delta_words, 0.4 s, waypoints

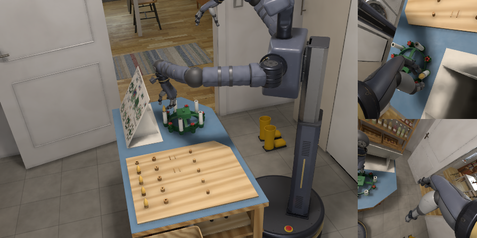R 103 680 2013, 0 100 0, -93 0 36, 96, tips 15 -12 123, 21 106 124, 4 106 125, -13 107 122, -28 104 102. L -159 1023 1752, -40 90 17, -82 -44 36, 30, tips 16 -24 125, 24 -69 126, 6 -69 125, -10 -40 66, -21 -39 59. Base. Camera 1161, -4 54 84, 100 8 0

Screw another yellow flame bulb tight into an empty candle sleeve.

R right 1 L right 28 up 58 near 42 ccw 15 tipright 2 close 1t501501500i500499500m500501500r500500500l500500500 B500500500
